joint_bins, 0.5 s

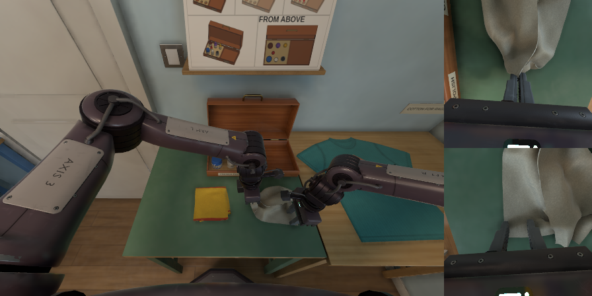R joints 95 69 -124 121 -57 -8 48, 351 -257 815, 0 14 -99, 100 0 0, 30. L joints 94 -2 -113 88 -59 5 91, 407 -110 850, 0 -14 -99, -100 0 0, 3. Torso joints 726. Base. Head 0 48. Camera 134 -3 1435, 67 0 -75, 0 -100 0

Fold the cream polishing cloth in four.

127 126 129 124 129 130 127 26 128 128 128 127 128 128 128 1 128 128 128 128 128 128
